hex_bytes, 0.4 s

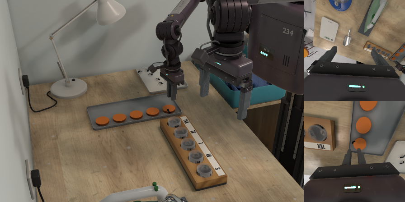R 70 886 1439, 0 100 -1, -50 1 87, 18. L 154 504 789, 0 100 0, -59 0 81, 110. Base. Camera 1774, -1 53 84, 100 1 0

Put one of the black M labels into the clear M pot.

609C197F77FD7FFB97D368007FD804800800800000800800800
